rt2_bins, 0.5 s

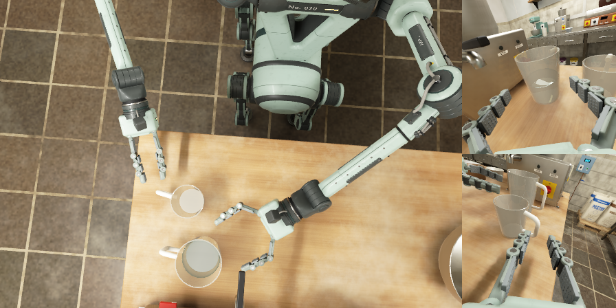R 578 -384 75, 89 24 -39, 26 -97 0, 38. L 742 -172 95, 56 -80 -22, -82 -57 0, 116. Camera 624 -176 969, -12 -1 -99, -8 100 0

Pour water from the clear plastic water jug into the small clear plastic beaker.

0 143 135 124 128 128 128 171 136 109 127 128 128 128 0
